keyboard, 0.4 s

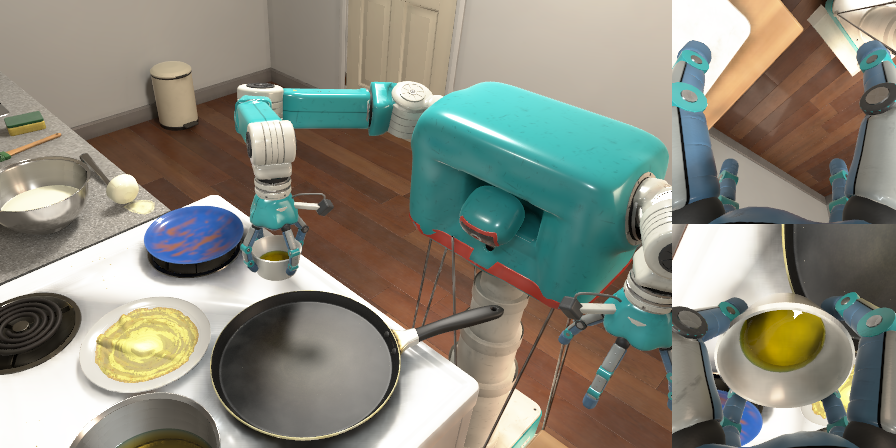R -99 633 771, 0 99 -13, -79 -8 -61, 74, tips 0 -44 123, 45 0 123, 0 43 123, -42 0 123. L 375 582 487, 0 100 0, -69 0 73, 126, tips 0 73 123, 73 0 123, 0 -73 123, -73 0 123. Camera 731, 1 59 81, 100 -1 0

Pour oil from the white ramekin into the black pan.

R> d25 f1 s72 k8 j1 x15 index 0 1 0 ring 0 1 0
